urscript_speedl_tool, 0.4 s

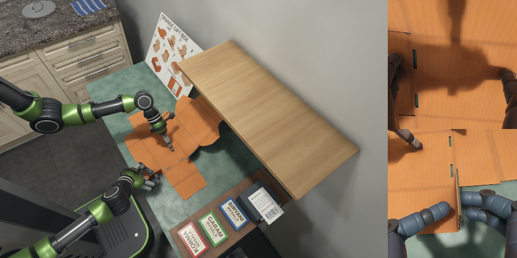R -159 891 333, 57 71 42, 59 0 -81, 13, tips 0 -11 130, 12 16 131, -12 23 131. L -137 909 522, 7 100 6, 58 1 -81, 126, tips 0 76 145, 12 -74 146, -12 -74 147. Base. Camera 925, 1 85 53, 100 -1 0

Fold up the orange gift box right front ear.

speedl(in_tool([-0.001, 0.002, 0.001, 0.00, 0.00, 0.00]), a=5) # right
rq_move(247) # right
set_thumb([0.000, 0.013, -0.010]) # right
set_index([0.000, -0.014, -0.005]) # right
set_middle([0.000, -0.014, -0.006]) # right
speedl(in_tool([0.000, 0.000, 0.000, 0.00, 0.00, 0.00]), a=5) # left
rq_move(16) # left
set_thumb([0.000, -0.003, 0.001]) # left
set_index([0.000, 0.000, 0.000]) # left
set_middle([0.000, 0.003, -0.002]) # left
set_base([0.000, 0.000, 0.000])
